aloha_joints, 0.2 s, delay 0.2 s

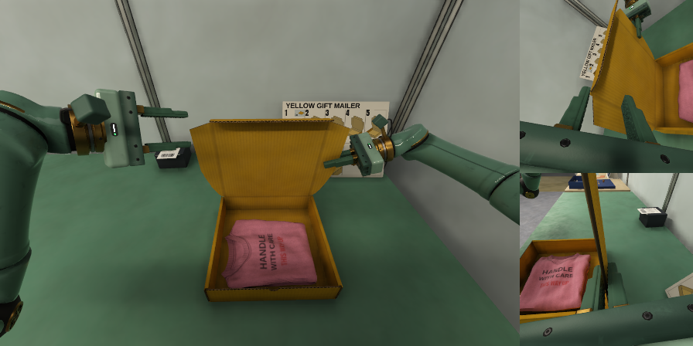R joints 89 40 -83 52 -50 87 -129, 635 -188 211, 6 94 -33, 97 2 22, 6. L joints 52 35 -9 126 96 -87 -41, 525 147 361, 61 -74 -28, -46 -4 -89, 44. Torso joints 279. Base. Head 0 38. Camera 177 0 527, 79 0 -61, 0 -100 0
[0.902, 0.605, -0.159, 2.194, 1.681, -1.522, -0.708, 0.40, 1.550, 0.690, -1.453, 0.913, -0.878, 1.514, -2.251, 0.06, 0.279, 0.000, 0.000, 0.000, 0.000, 0.658]

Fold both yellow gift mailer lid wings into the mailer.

[0.883, 0.667, -0.146, 2.028, 1.913, -1.530, -0.708, 0.37, 1.551, 0.691, -1.452, 0.917, -0.878, 1.513, -2.249, 0.07, 0.278, 0.000, 0.000, 0.000, 0.000, 0.659]
